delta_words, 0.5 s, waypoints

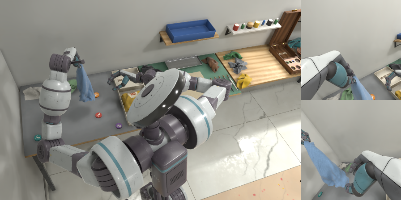R -112 1295 1117, -74 46 -49, -56 -1 83, 41, tips 21 27 153, 29 88 154, 6 88 154. L -301 1079 1073, 20 94 29, 26 24 -94, 0, tips 19 -51 153, 30 -62 155, 6 -58 153. Base. Camera 1531, 8 78 61, 99 -10 0

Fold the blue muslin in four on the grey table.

R right 0 open 1t500499500i500500500m500500500 L left 3 up 3 away 2 tipaway 1 tipleft 19t506468485i498523490m501508495
